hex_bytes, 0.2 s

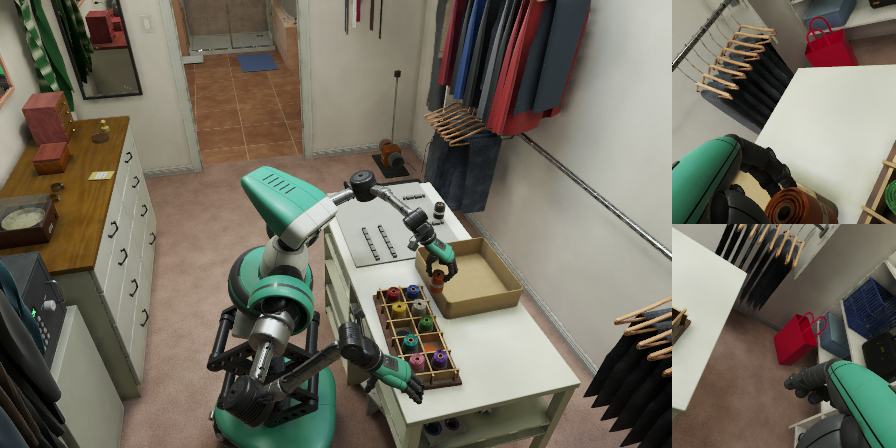R 137 1009 682, 0 100 0, 100 0 -2, 96, tips 15 -12 123, 21 106 124, 4 106 125, -13 107 122, -28 104 102. L 344 1089 1168, 0 100 1, -94 -1 35, 35, tips 15 -21 124, 24 -70 125, 7 -70 125, -9 -41 65, -21 -39 58. Base. Camera 1293, 0 60 80, 100 0 0

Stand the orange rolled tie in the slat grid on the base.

800800800800800800000800800800800800800800800800800800800800800800A6A78682581B7F5905A9E800800800800800800800800800800800800800800800800800800
